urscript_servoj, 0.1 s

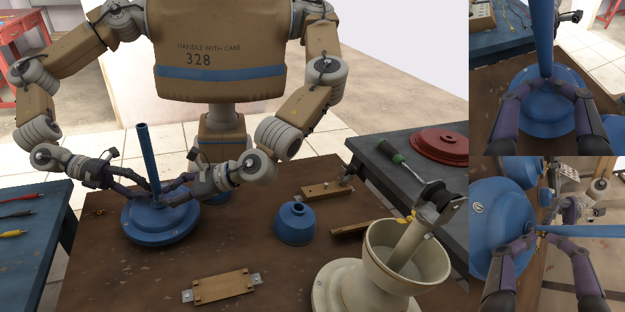R joints 46 57 -66 90 -21 39 54, 438 -178 827, 25 95 -21, 18 16 97, 12, tips 0 -23 147, 0 5 144. L joints 79 -2 -99 45 -27 43 144, 447 -131 820, -18 -87 -45, -98 20 0, 5, tips 0 9 146, 0 -12 146. Torso joints 394. Base. Camera 889 9 1263, -79 3 -61, 4 100 1
servoj([0.8072, 1.0014, -1.1599, 1.5678, -0.3582, 0.6776, 0.9470]) # right
rq_move(230) # right
set_thumb([0.000, -0.023, 0.147]) # right
set_index([0.000, 0.005, 0.144]) # right
servoj([1.3772, -0.0408, -1.7351, 0.7902, -0.4750, 0.7513, 2.5169]) # left
rq_move(245) # left
set_thumb([0.000, 0.009, 0.146]) # left
set_index([0.000, -0.012, 0.146]) # left
set_torso([0.394])
set_base([0.000, 0.000, 0.0000])

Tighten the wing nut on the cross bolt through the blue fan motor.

servoj([0.7746, 0.9765, -1.0821, 1.5393, -0.4305, 0.6742, 1.4327]) # right
rq_move(236) # right
set_thumb([0.000, -0.022, 0.147]) # right
set_index([0.000, 0.004, 0.144]) # right
servoj([1.3772, -0.0398, -1.7348, 0.7920, -0.4750, 0.7504, 2.5160]) # left
rq_move(255) # left
set_thumb([0.000, -0.001, 0.141]) # left
set_index([0.000, 0.005, 0.138]) # left
set_base([0.000, 0.000, -0.0001])
